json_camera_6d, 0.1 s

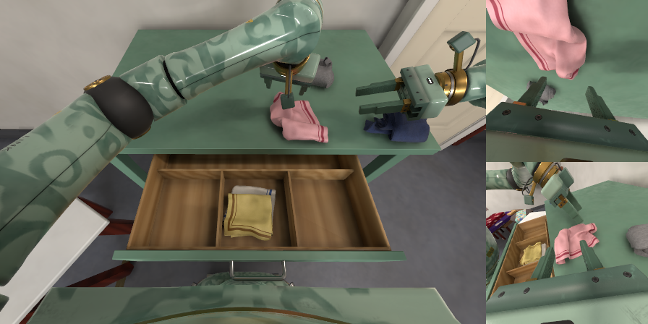R 273 -141 419, -92 4 39, 17 -85 49, 49. L 110 -195 479, 17 2 99, -95 -27 17, 76. Base. Head 0 60. Camera 1186, 0 -50 -87
{"right": {"position": [0.273, -0.141, 0.419], "rotation": [-0.348, -0.520, -0.780, 0.170, -0.854, 0.493], "gripper": 0.049}, "left": {"position": [0.110, -0.195, 0.479], "rotation": [-0.271, 0.962, 0.027, -0.948, -0.271, 0.166], "gripper": 0.076}, "base": [0.000, 0.000, 0.000], "head": [0.001, 1.047]}

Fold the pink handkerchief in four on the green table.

{"right": {"position": [0.273, -0.141, 0.419], "rotation": [-0.347, -0.520, -0.781, 0.170, -0.853, 0.493], "gripper": 0.049}, "left": {"position": [0.115, -0.203, 0.496], "rotation": [-0.231, 0.972, 0.048, -0.961, -0.235, 0.146], "gripper": 0.076}, "base": [0.000, 0.000, 0.000], "head": [0.001, 1.046]}
